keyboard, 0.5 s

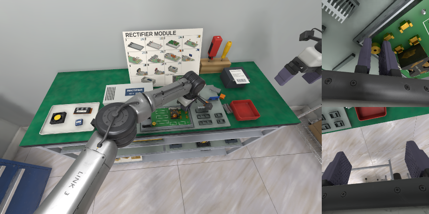R 463 305 317, 0 100 0, 100 0 9, 94. L 128 540 358, 0 100 0, -75 0 -67, 17. Camera 587, 0 84 55, 100 0 0

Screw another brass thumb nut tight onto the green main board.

L> e45 x7
